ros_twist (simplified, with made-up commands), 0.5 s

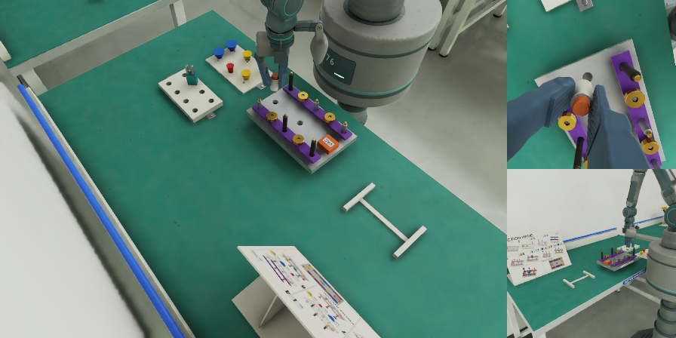R 379 -12 950, 1 0 -100, -79 61 -1, 20. Base. Camera 872 548 1652, -31 -45 -84, -79 61 -3

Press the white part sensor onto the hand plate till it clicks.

twist: {linear: {x: -0.003, y: 0.004, z: -0.005}, angular: {x: 0.00, y: 0.00, z: -0.02}}
gripper: {position: 0.000}
cmd_vel: {linear: {x: 0.000, y: 0.000}, angular: {z: 0.000}}
